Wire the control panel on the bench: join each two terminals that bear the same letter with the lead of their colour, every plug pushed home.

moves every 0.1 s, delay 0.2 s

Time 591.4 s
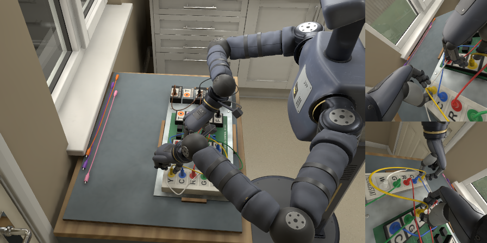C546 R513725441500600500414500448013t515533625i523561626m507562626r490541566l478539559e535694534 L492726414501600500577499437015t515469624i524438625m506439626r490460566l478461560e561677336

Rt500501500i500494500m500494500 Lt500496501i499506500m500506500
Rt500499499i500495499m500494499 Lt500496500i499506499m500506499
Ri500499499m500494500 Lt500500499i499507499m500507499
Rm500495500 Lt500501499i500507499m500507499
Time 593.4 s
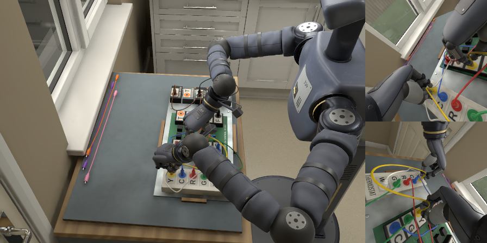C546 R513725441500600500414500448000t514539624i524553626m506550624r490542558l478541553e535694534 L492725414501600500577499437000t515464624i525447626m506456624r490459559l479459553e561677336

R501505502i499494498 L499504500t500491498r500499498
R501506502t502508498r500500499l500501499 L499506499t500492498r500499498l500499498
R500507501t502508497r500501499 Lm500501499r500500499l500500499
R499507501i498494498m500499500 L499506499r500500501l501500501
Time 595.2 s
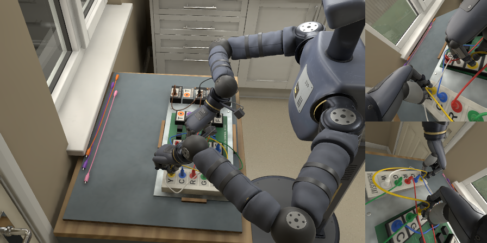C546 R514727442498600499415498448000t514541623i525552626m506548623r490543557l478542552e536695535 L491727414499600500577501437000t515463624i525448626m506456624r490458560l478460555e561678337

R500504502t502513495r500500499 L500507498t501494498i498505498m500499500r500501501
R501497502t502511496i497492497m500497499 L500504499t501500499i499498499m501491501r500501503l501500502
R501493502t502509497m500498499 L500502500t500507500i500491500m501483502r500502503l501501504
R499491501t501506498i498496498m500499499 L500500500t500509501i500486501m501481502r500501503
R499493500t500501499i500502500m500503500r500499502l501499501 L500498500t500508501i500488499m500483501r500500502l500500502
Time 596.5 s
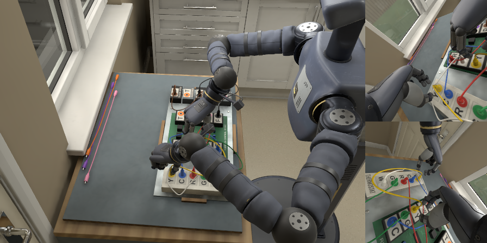C546 R513720446500600500414500448022t515528624i524567625m506565625r490540565l479539560e536692537 L490721410501600500577499437022t515472625i524435625m507434625r490460566l479461559e562676336

R504478517 L503476483
R504478514 L505479485
R504483511 L504483488
R502491506 L502490494
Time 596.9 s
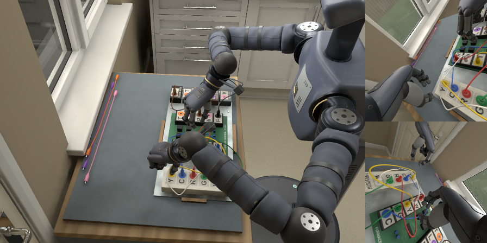C546 R514711453500600500414500448022t515528624i524565625m506565625r490540566l479539560e536687544 L490711403501600500577499437022t515472625i524435625m507434625r490460566l479461559e565673334

R500497502
R500500500
hold
hold
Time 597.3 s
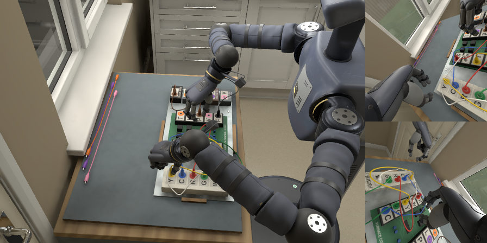C546 R514707456500600500414500448022t515528624i524565625m506565625r490540566l479539560e537684546 L491708400501600500577499437022t515472625i524435625m507434625r490460566l479461559e567671332

hold
L500500500t500501500i500498500m500501500
Lt500509501i499488502m499507496
Lt500523502i497474502m498521476
Lt500533499i495467499m499521459
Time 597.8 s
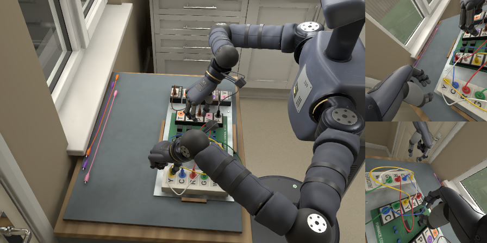C546 R514708456500600500414500448022t515528624i524565625m506565625r490540566l479539560e537684546 L491708400501600500577499437023t515472625i524434625m507435625r490460566l479461559e567671332

Lt500530497i494473496m500511462
Li494486496m501500477
Lm501499490
Lm501500495
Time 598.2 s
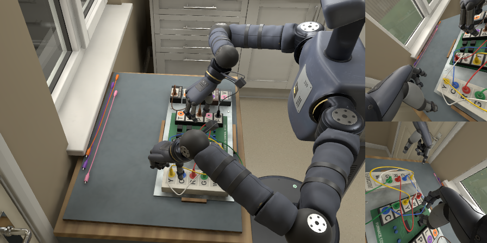C546 R514708456500600500414500448022t515528624i524565625m506565625r490540566l479539560e537684546 L491708400501600500577499437061t515504625i519399626m505457585r490460566l479461559e567671332

hold
Lm500500499
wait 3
Ri500501500
Rt499495501i499507501m500496497
Rt499482503i497521503m499484484
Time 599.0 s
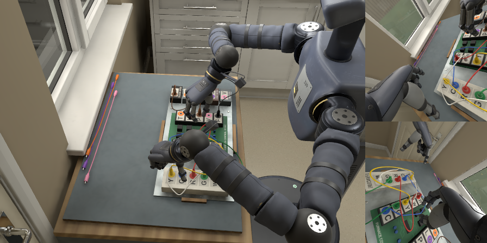C546 R514708456500600500414500448022t515528624i524565625m506565625r490540566l479539560e537684546 L491708400501600500577499437072t515512623i515395624m506456575r490460566l479461559e567671332

Rt499469501i495531501m499480468
Rt501467497i495530496m500486462
Rt501478496i494518495m501497471
Ri496509497m501498485
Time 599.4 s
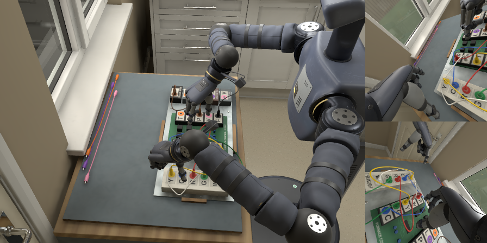C546 R514708456500600500414500448051t514504627i520593628m505545599r490540566l479539560e537684546 L491708400501600500577499437072t515512623i515395624m506456575r490460566l479461559e567671332

Rm501499493
Rm500499496
hold
hold
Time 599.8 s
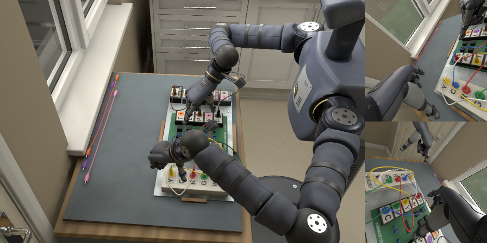C546 R514708456500600500414500448071t515488623i515605624m506543576r490540566l479539560e537684546 L491708400501600500577499437072t515512623i515395624m506456575r490460566l479461559e567671332

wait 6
R495494503501500500500t500506502i500494502 L497494501499500501500t500494502i500513502
R490488507503501502500t500511501i500489501 L492488503497499503500t500489501i500518502
R482480513506501503500t500512501i500488501 L485480506495499505500t500489501i500515501
R474476518508501504500t500511500i500489500 L480476509493499505500t500489500i500511500
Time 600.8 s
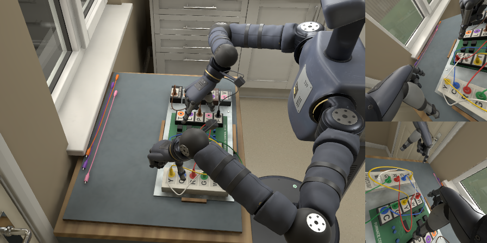C546 R513706456499600501414500448067t515491624i515602625m506543575r490540566l479539560e537684546 L490706401500600499578499437064t515509624i515403625m506456575r490460566l479461559e567671333

R467480523508502504500t500510500i500488500 L474479510492498505500t500490500i500511500
R463488526507502504500t500511500i500488500 L470487511493498505500t500489500i500511500
R460496529506501504500t500511500i500489500 L468495511494499505500t500489500i500512500e477492519
R458502530506501504500t500510500i500488500e505496513 L467502511495499504500t500490500i500512500
